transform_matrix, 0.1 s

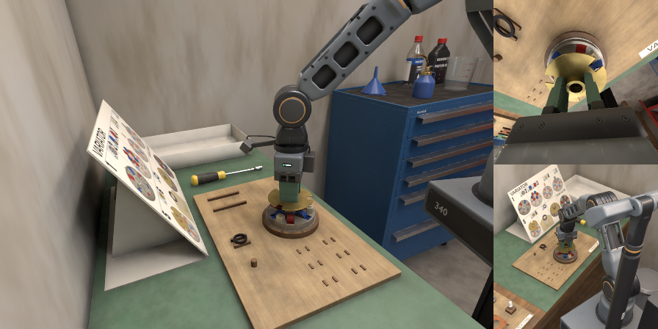R 502 -99 88, 0 0 -100, -37 -93 0, 29. Camera 632 417 403, -7 -90 -42, -99 10 -5
matrix: 0.930 -0.367 -0.001 0.502 -0.367 -0.930 -0.002 -0.099 0.000 0.002 -1.000 0.088; gripper: 0.029

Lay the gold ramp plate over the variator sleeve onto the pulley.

matrix: 0.930 -0.367 -0.001 0.502 -0.367 -0.930 -0.002 -0.099 0.000 0.002 -1.000 0.085; gripper: 0.023
